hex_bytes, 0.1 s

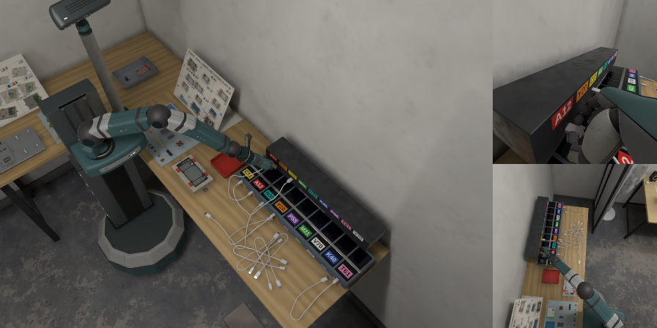R 71 1584 1104, 40 80 45, 75 0 -66, 4, tips 17 34 106, 18 60 108, 7 45 63. Base. Camera 1703, -2 82 57, 100 3 0

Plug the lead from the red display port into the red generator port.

800800800800800800FFF7E778D8407E686685A800800800800800800
